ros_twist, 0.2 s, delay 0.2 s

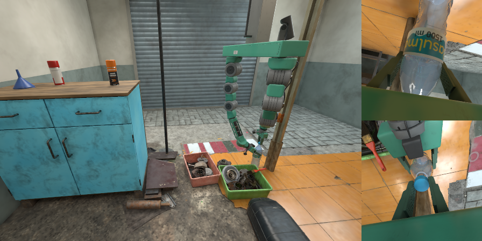R 279 49 297, 0 0 -100, 15 99 0, 30. L 281 49 189, 80 -15 -58, 19 98 0, 77. Base. Camera -822 -992 1128, 24 88 -40, 96 -27 -1

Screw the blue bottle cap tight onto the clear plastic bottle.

right_twist: {linear: {x: 0.003, y: -0.003, z: -0.020}, angular: {x: 0.00, y: 0.00, z: 0.00}}
right_gripper: {position: 0.020}
left_twist: {linear: {x: 0.000, y: 0.000, z: 0.000}, angular: {x: 0.00, y: 0.00, z: 0.00}}
left_gripper: {position: 0.072}
cmd_vel: {linear: {x: 0.000, y: 0.000}, angular: {z: 0.00}}
